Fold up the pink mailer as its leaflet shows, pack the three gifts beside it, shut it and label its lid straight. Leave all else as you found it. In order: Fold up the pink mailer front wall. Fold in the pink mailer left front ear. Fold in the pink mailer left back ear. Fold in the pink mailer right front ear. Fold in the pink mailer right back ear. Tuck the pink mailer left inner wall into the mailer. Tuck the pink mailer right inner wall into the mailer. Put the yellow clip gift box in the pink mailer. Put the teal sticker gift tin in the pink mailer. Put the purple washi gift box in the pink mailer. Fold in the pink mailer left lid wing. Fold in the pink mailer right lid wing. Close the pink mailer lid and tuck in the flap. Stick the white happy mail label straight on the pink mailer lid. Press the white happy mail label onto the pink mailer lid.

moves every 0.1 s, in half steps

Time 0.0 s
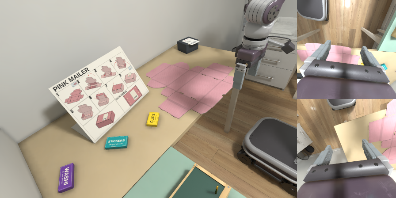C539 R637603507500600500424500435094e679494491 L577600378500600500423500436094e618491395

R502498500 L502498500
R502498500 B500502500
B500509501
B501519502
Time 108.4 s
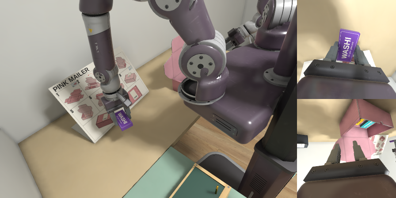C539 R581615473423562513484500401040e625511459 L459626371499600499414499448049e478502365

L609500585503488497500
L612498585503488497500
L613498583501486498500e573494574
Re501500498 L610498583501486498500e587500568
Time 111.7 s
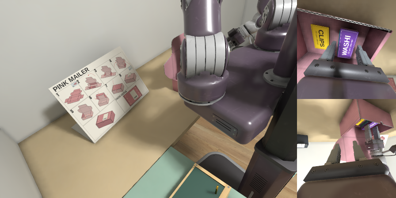C539 R581615473422562513484500401040e625511459 L541640443500600500431500428063e537521413

L482408481
L463424460
L444452440
L437476432
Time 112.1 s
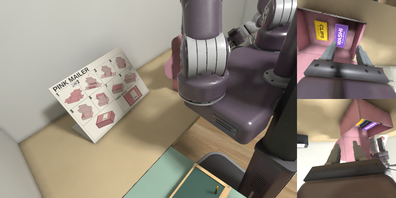C539 R581615473422562513484500401040e625511459 L535625437500600500431500428063e532506405

L457492452
hold
hold
hold
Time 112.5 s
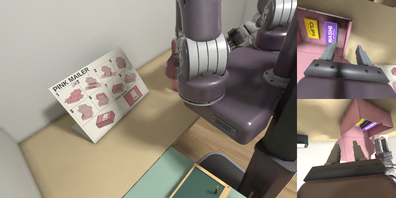C539 R581615473422562513484500401040e625511459 L529624431500600500431500428063e529504402

hold
hold
L495498496
L495498496
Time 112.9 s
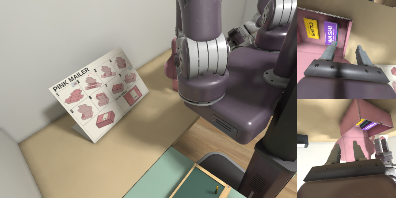C539 R581615473422562513484500401040e625511459 L529624431500600500431500428063e529504402

hold
hold
hold
B497493504
B492482511
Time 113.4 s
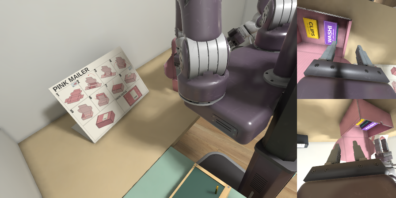C539 R581615473423562512484500401040e625511460 L529624430500600500431500427063e530504402

L503498497 B487468519
B483457525
B479448530
B477443533
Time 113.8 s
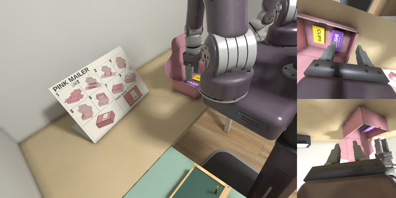C539 R591615477422562507491500400040e636511466 L542624431500600500436500423063e544504403

B476440534
B476441534
B478445532
B481453528
